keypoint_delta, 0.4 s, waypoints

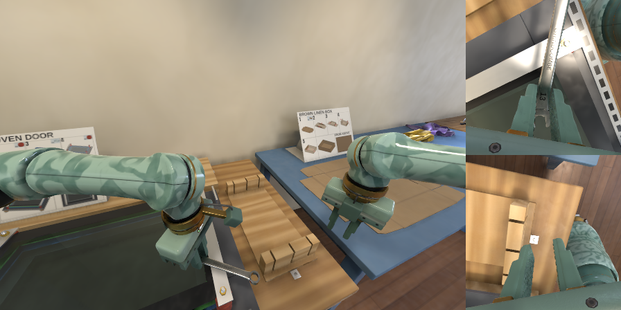R 263 349 241, 0 100 0, 69 0 -72, 24. L -71 355 179, 8 100 -1, -34 1 -94, 16. Base. Head 0 30. Camera 536, 0 50 87, 100 0 0

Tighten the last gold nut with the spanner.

R500500499499499501499500501 L427486527498500512495500479 B500500500
